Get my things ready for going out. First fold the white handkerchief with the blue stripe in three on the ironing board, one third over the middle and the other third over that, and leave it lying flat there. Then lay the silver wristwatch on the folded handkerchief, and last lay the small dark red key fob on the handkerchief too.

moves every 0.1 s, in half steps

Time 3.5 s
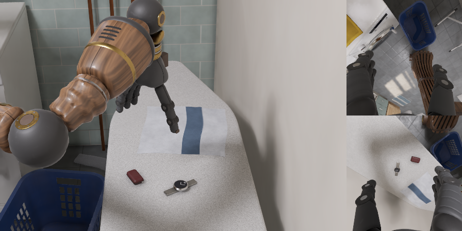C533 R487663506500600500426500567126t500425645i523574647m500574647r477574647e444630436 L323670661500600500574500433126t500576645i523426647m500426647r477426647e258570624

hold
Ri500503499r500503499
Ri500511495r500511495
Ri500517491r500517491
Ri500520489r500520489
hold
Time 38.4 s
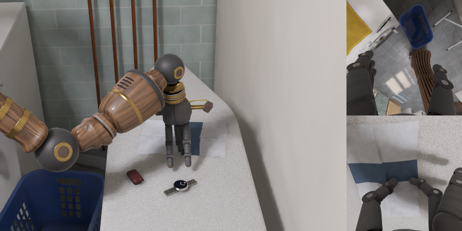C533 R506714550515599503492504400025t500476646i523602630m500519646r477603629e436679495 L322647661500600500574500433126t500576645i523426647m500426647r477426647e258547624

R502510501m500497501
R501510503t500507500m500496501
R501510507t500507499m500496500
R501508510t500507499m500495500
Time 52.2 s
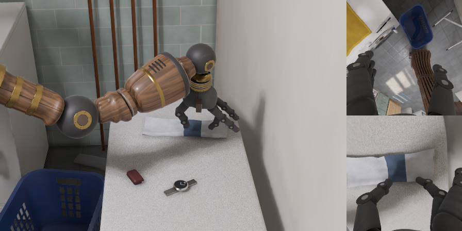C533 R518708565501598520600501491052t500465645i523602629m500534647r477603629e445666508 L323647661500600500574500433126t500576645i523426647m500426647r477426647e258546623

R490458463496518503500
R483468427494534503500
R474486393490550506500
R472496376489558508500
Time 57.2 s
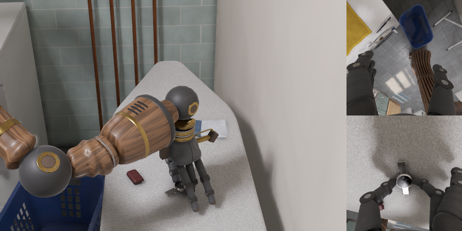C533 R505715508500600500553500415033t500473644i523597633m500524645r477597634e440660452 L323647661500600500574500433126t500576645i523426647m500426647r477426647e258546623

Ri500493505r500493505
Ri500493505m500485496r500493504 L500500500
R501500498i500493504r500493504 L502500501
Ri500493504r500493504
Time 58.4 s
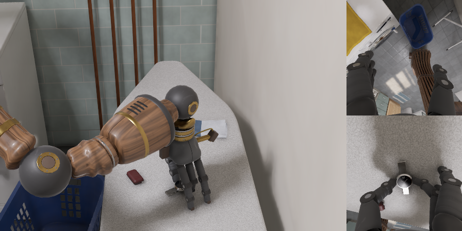C533 R505715508500600500552500415033t500474644i523579645m500524646r477578645e440661453 L323647661500600500574500433126t500576645i523426647m500426647r477426647e258547624

R502434505
R508438536500510500500
R515462569499522502500
R520482597499528502500
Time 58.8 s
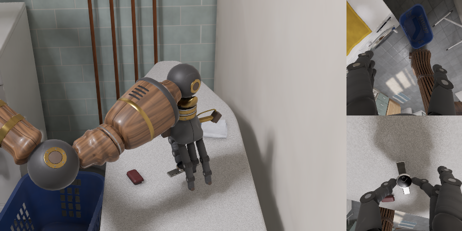C533 R507703515500600500545500411032t500474644i523579645m500524646r477578645e443663462 L322646661500600500574500433126t500576645i523426647m500426647r477426647e258547624

R524496611500530500500
R525500614500532500500
R521496612501532498500
R521494612501532498500
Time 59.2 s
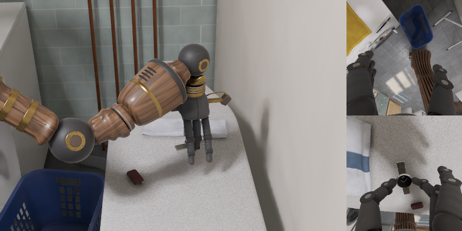C533 R513703540499600501522501403032t500474644i523579645m500524646r477578645e445669493 L323647661500600500574500433126t500576645i523426647m500426647r477426647e258547624

R524498615501532498500
R526500616498532499500
R525504609498530499500
R518524580501522498500
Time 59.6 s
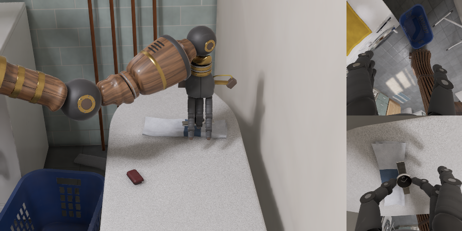C533 R517702562499600500501500400032t500474644i523579645m500524646r477578645e447658520 L323647661500600500574500433126t500576645i523426647m500426647r477426647e257547624

R509546546502514496500
R505550516502508496500
R503542499501504498500
R502524496
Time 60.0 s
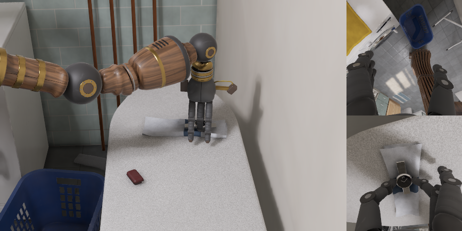C533 R519711572500600501492501400032t500474644i523579645m500524646r477578645e446655526 L323646661500600500574500433126t500576645i523426647m500426647r477426647e258547624

R500508500i500499500m500484495
hold
hold
hold
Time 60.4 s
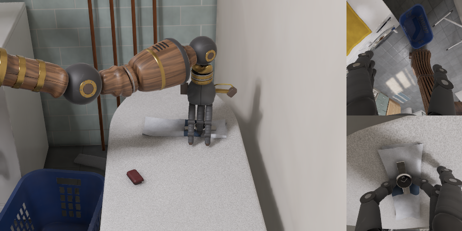C533 R519714572500600501491501400032t500474644i523578645m500524646r477578645e446655526 L323647661500600500574500433126t500576645i523426647m500426647r477426647e258547624

hold
hold
R501498498
hold
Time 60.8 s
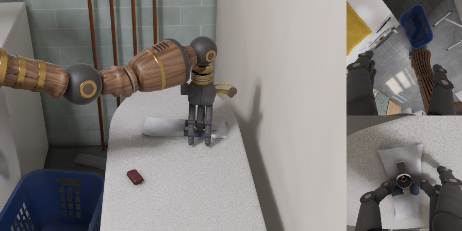C533 R519714571500600501491501400032t500474644i523578645m500524646r477578645e446655526 L323647661500600500574500433126t500576645i523426647m500426647r477426647e258547624

R499496497
hold
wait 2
Ri500501499m500485496r500501500 L500500500
Rt500504499i500510495m500492498r500509496
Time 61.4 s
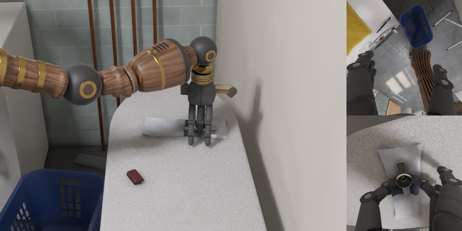C533 R519713571500600501491501400032t500474644i523578645m500524646r477579644e446655526 L323647661500600500574500433126t500576645i523426647m500426647r477426647e258547624

Rt500497500i500519489m500502500r500515491
R500500500t500493500i500518489m500507500r500518489
Rt500493500i500513491m500508500r500516489
Rt500493500i500510492r500512491
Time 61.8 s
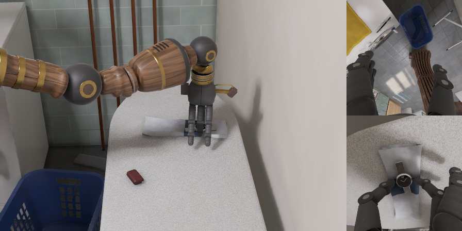C533 R520714571500600501491501400044t500469644i523597634m500530646r477598633e446655526 L323647661500600500574500433126t500576645i523426647m500426647r477426647e258547624

Rm500503500
hold
Rt500500501
R498498499t500501500m500497500
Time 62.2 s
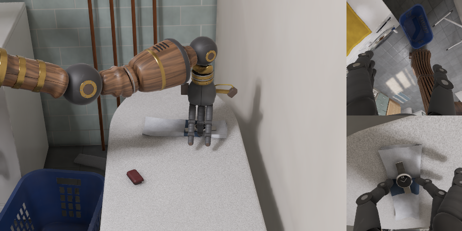C533 R520714571500600501491501400048t500466645i523602629m500532646r477602629e446655526 L323647661500600500574500433126t500576645i523426647m500426647r477426647e258547624

R498484499t500505500i500497502m500492499r500497503
R497450496t500509498i500494505m500487497r500494505 L498498499
R492434489501490498500t500500501i500501499m500502500r500501500
R480458471503468499500i500503498m500506501
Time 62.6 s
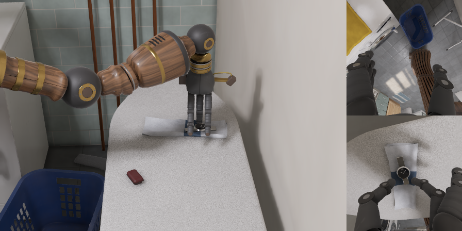C533 R518704570501600502498502400037t500470644i523600631m500525645r477600632e446656524 L322647661500600500574500433126t500576645i523426647m500426647r477426647e258546623

R467488455503450499500t500496501
R459498446505438498500
R451496435506426497500 L499498497
R443496428506418497500t500499500
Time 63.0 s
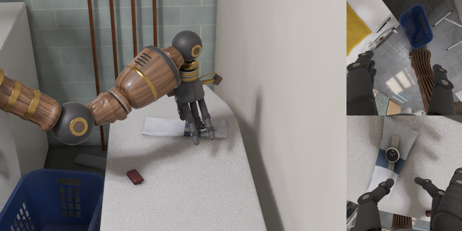C533 R508703557502600506547504412046t500467645i523603629m500531646r477602629e443670507 L323647661500600500574500433126t500576645i523426647m500426647r477426647e258546623

R440498426506416497500
R441498429508416498500
R443498428507416499500
R444498427505416498500
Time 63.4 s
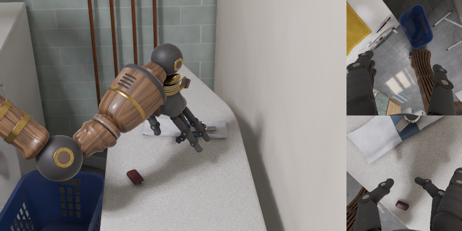C533 R495702541499599511591505459046t500467645i523603629m500531646r477602629e440674480 L323647661500600500574500433126t500576645i523426647m500426647r477426647e258546624

R444498427506416497500
R447498430508420498500
R452496438507428499500
R459496446505436498500
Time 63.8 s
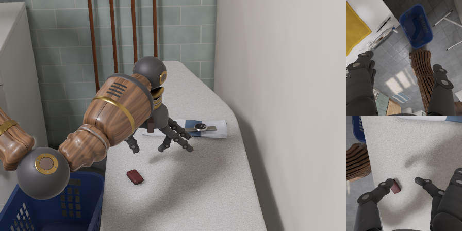C533 R483702527495599514599503517047t500467645i523603629m500531646r477602629e439661451 L323646661500600500574500433126t500576645i523426647m500426647r477426647e258546624

R468500458505450498500
R480502471504466500500
R485500478502474501500 L498500499
R485500478503476499500
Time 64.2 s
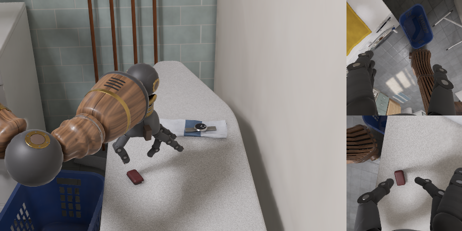C533 R478702520492599514590501543047t500467645i523603629m500531646r477602629e440642438 L323647661500600500574500433126t500576645i523426647m500426647r477426647e258547624

R485502481503476499500
R491510491502484501500
R498522499
R500522500
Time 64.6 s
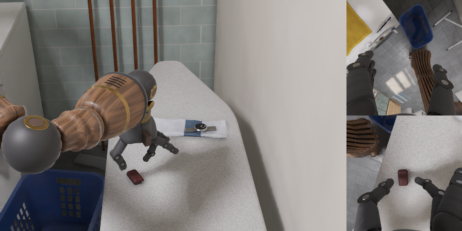C533 R476706518490598515586501551047t500467645i523603629m500531646r477602629e441633435 L323647661500600500574500433126t500576645i523426647m500426647r477426647e258547624

R501512498
R499504497
R497500496
hold
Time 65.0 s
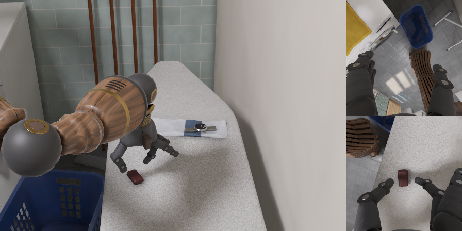C533 R476707518490598514586501551047t500467645i523603629m500531646r477602629e441634435 L323647661500600500574500433126t500576645i523426647m500426647r477426647e258547624

hold
hold
hold
R502514496501502498500
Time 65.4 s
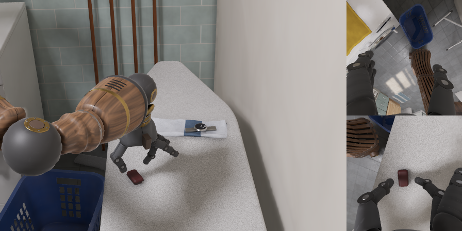C533 R476707518491598515586501551047t500467645i523603629m500531646r477602629e441634435 L323647661500600500574500433126t500576645i523426647m500426647r477426647e258547624

R501530494
R500536496
R501532498
R500520500
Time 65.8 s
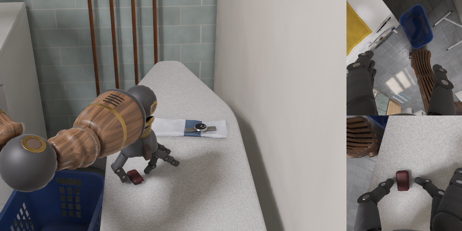C533 R477714517491598515587500550047t500467645i523603629m500531646r477602629e438643436 L323647661500600500574500433126t500576645i523426647m500426647r477426647e258547624

hold
hold
Rt500504500m500496500
Rt500512500m500488500
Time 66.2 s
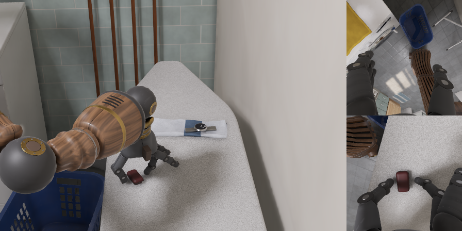C533 R476714517491598515586500550044t500468645i523603629m500530646r477602629e438644436 L323647661500600500574500433126t500576645i523426647m500426647r477426647e258547624

hold
Rt500512500m500488500
Rt500509500
Rt500505498i500499501m500494498r500499501
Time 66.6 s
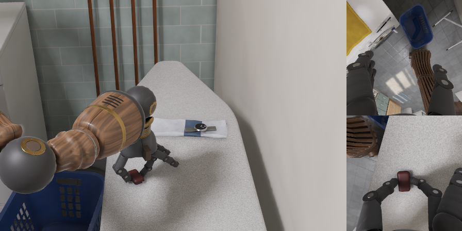C533 R476714517491598515586500550025t500477646i523603629m500520647r477602629e438644436 L323647661500600500574500433126t500576645i523426647m500426647r477426647e258547624

Rt500508497i500496503m500488495r500494505
R503502499t500510496i500493506m500484493
Ri500493505m500485494r500494505
Rt500511496i500494505m500485494r500494505 L499498497
